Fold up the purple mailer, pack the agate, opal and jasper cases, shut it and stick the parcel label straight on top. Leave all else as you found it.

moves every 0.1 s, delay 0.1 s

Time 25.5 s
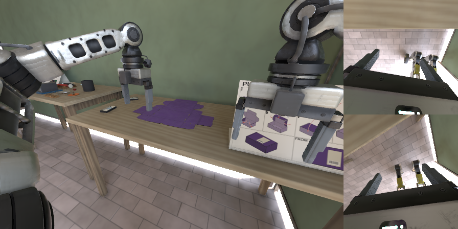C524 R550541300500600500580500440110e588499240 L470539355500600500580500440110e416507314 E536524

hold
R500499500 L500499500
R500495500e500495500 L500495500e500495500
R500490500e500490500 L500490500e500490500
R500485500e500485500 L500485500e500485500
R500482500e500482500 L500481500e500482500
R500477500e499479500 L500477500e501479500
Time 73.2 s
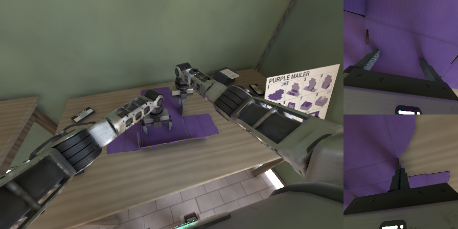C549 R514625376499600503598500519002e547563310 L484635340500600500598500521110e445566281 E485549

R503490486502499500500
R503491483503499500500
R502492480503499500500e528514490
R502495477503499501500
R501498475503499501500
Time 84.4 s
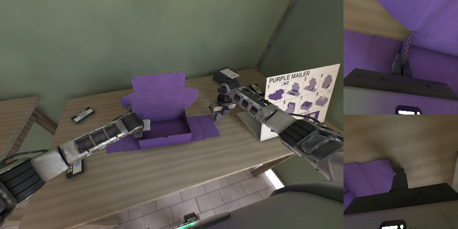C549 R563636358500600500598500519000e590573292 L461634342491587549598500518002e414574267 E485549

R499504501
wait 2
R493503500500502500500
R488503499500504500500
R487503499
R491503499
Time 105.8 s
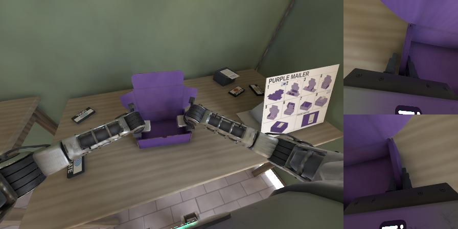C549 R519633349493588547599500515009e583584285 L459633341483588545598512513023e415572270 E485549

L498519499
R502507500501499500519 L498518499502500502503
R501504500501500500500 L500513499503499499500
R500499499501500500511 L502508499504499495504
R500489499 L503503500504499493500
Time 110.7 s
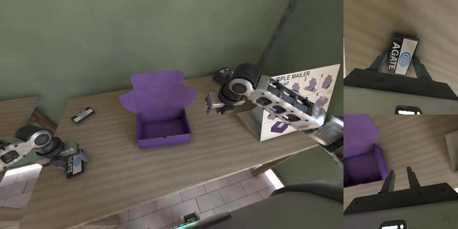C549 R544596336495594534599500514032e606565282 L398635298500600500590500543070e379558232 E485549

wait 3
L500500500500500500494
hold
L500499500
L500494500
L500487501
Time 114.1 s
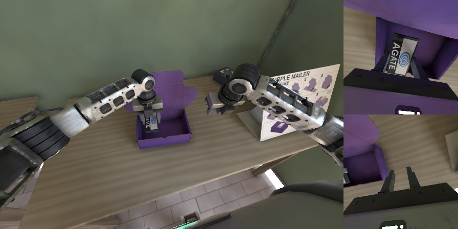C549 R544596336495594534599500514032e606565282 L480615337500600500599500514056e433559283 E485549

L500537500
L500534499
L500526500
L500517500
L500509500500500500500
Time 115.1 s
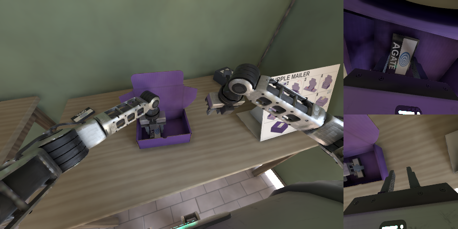C549 R544596336495594534599500514032e606565282 L480635338500600500599500514064e438566281 E485549

hold
hold
L500495500
L500486500e493493504
L500473500
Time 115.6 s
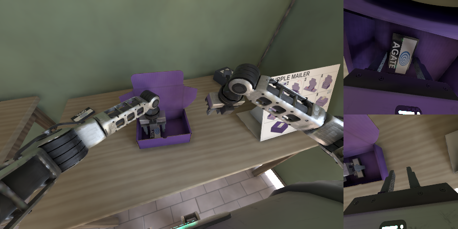C549 R544596336495594534599500514032e606565282 L480632338500600500599500514072e436564281 E485549

L500459500
L500450500
L500449500
L491460500501499499497
L477479500504498498500
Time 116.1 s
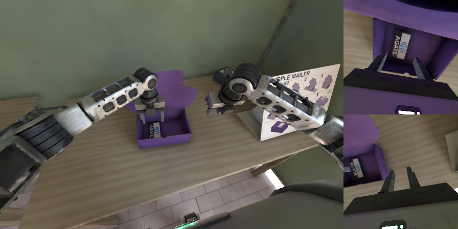C549 R544595336495594534599500514032e606565282 L477607338501600502599499515069e429556284 E485549

L461493500507496497500e458501485
L450497500510495495496e449503477
L445496500511495495492e447504469
L444495500511495495500e451502466
L444496500511495495496
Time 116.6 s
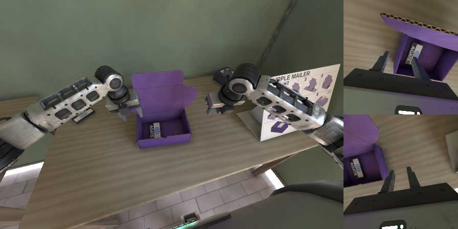C549 R544596336495594534599500514032e606565282 L453604338508598520597488522061e403557271 E485549

L445499500511495496500
L449508499510495498490
L456521498508494502500
L460529500507494506491
L462531503506494509500
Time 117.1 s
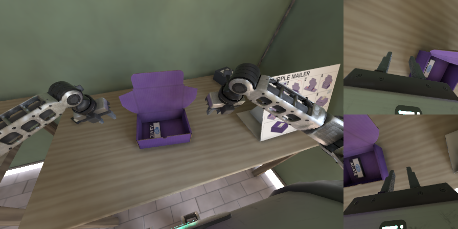C549 R544595336495594534599500514032e606565282 L426611338505593537594483529038e389560254 E485549

L458524510506494509495
L453511517507495509500
L448500523508495508496e496494499
L446495525509496508500
L445493525509496508495
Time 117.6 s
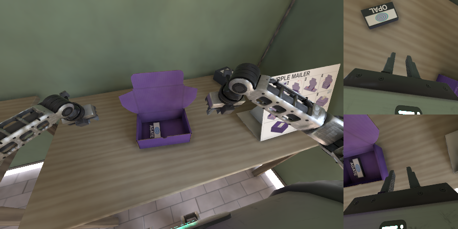C549 R544595336495594534599500514032e606565282 L400617348487586549593494536029e388559252 E485549

L445493525508496507500
L448494525508496507497
L452497523508496507500
L462504518506497505500
L476513512504498503500
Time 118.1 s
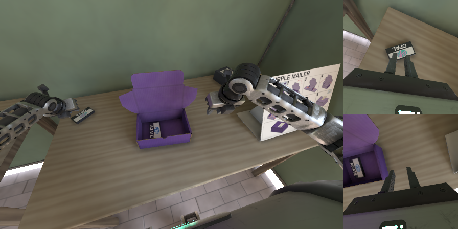C549 R544595336495594534599500514032e606565282 L373615360473576559591499542021e391559257 E485549

L489517507502499502500
L497516502501500501500
L500510500
hold
L501501500
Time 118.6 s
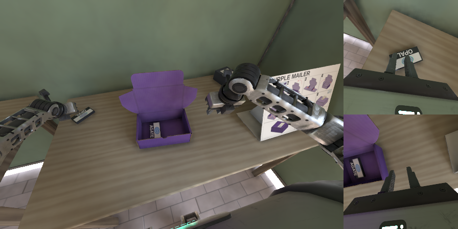C549 R544595336495594534599500514032e606565282 L370622362472574561590500543021e394561259 E485549

hold
hold
hold
L501509500
L502518500
L502520500
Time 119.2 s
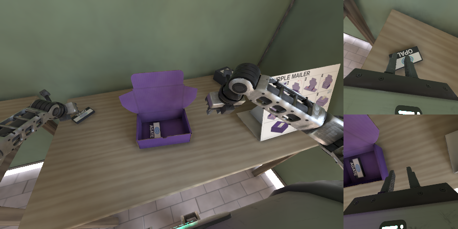C549 R544595336495594534599500514032e606565282 L371624362472574560590500543021e396563260 E485549

L500516500
L500513500
L501510499
L506506494
L512505487e489502485
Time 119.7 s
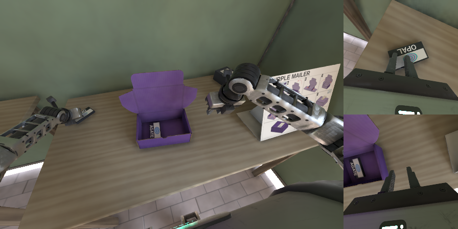C549 R544595336495594534599500514032e606565282 L371631362471574561590500543021e398565261 E485549

L518505481e485502479
L522505478
L524505475
L525506474
L525506474
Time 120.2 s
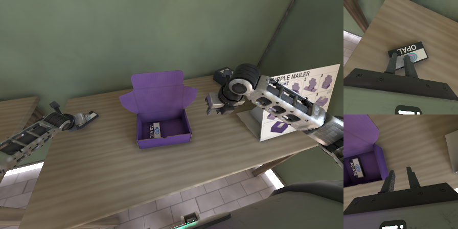C549 R544596336495594534599500514032e606565282 L381631351471573562590500543021e391567248 E485549

L524506476
L520506479
L516505483
L509505489
hold
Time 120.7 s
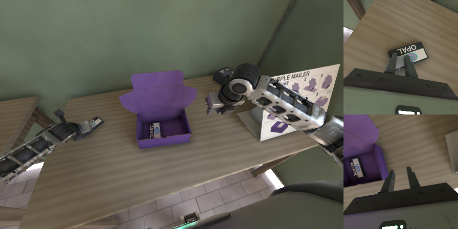C549 R544596336495594534599500514032e606565282 L391631341471573562590500543021e388569241 E485549

hold
L501501498
L501495498
L501486499
L500478500499501500509e492488500
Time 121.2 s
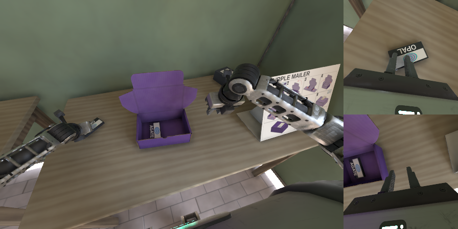C549 R544596336495594534599500514032e606565282 L392627341472574561591500542021e388568241 E485549

L501482502498509500500e490484500
L502488505496518500523
L503489506493526501500
L504487507492531501517
L505487507492533500500
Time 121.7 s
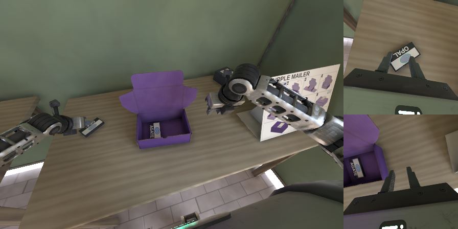C549 R544596336495594534599500514032e606565282 L393620343493580560600503507063e382558242 E485549

L505487507492533500515
L504487506492533501500
L505490505492532501507
L505497504494526500500
L504506502496519500500
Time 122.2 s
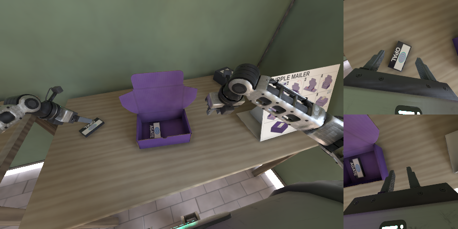C549 R544596336495594534599500514032e606565282 L395615346523587543588501452085e385553252 E485549

L502514501497511500500
L501520500e507505508
L500519500500501500500
L499512500
L500506500
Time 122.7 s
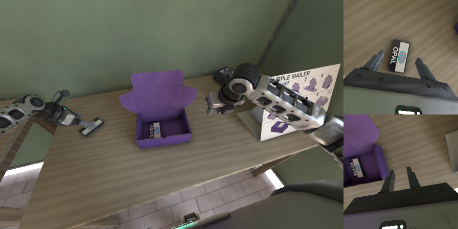C549 R544595336495594534599500514032e606565282 L396623346527588539582500443085e389555256 E485549

L500502500
hold
hold
L500511500
L500522500
L501523500
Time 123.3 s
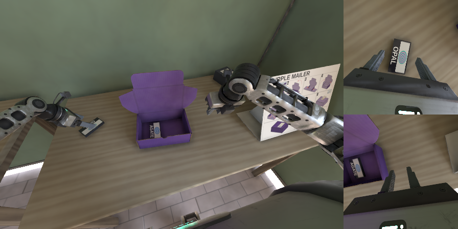C549 R544595336495594534599500514032e606565282 L396627346527588539582500443085e391558257 E485549

L500518500500499501485
L499512500
L500507500500500500500
hold
L500501500
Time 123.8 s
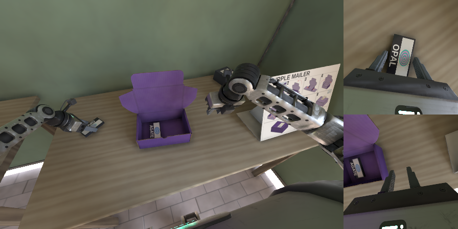C549 R544595336495594534599500514032e606565282 L396634346526588539583500444070e393561258 E485549

hold
L500500500500500500482
hold
hold
hold
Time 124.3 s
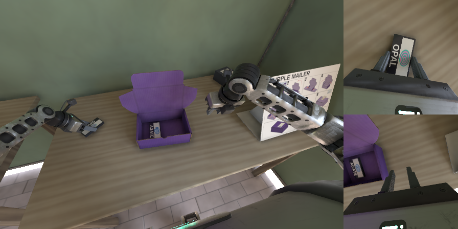C549 R544595336495594534599500514032e606565282 L396634346526588539583500444056e393561258 E485549

hold
L500500500500500500494
L500497500
L500491500
L500480500
L500469500
L500471500
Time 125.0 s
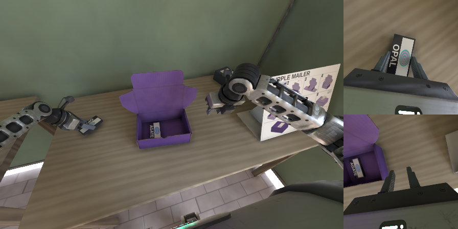C549 R544595336495594534599500514032e606565282 L396626346526588539583500444056e390557256 E485549

L500485500
hold
hold
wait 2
L514494499504497500500
L529487498510493499500e484494478
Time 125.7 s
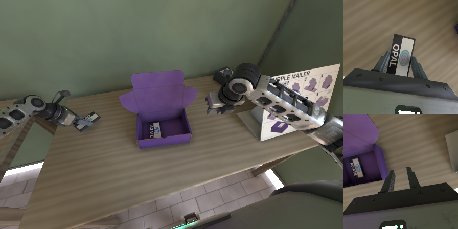C549 R544595336495594534599500514032e606565282 L396622346526588540583500444056e387556254 E485549

L541482496514490498500e483494473
L548479495516489497500
L551478495516489496500
L550478495516490496500
L549478495516489496500
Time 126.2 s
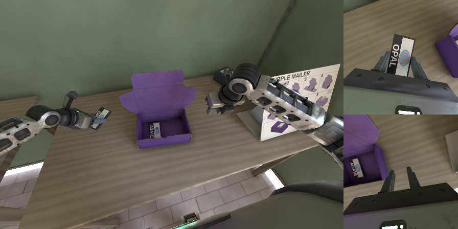C549 R544596336495594534599500514032e606565282 L423611344519571568593510464056e382557242 E485549

L549477495517489496500
L549476495517488497500
L549476495517487497500
L550479496513488497500
L551486497506489497500
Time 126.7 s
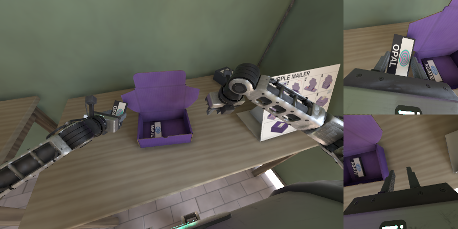C549 R544595336495594534599500514032e606565282 L447600340507549587599511487056e396577242 E485549

L552497500495489497500
L554507502485491496500
L556511503479492496500e558505543
L556512502477493496500e561498542
L555514501476493495500e563493536
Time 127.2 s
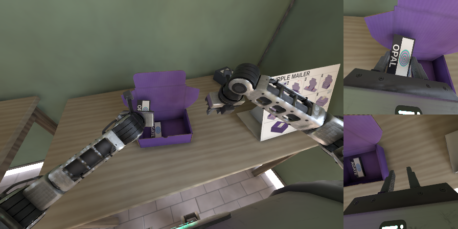C549 R544596336495594534599500514032e606565282 L476601341495565576600504504056e427585261 E485549

L554515501477493495500
L546520501481494496500
L535529500486496497500
L519536500492498498500
L507539500
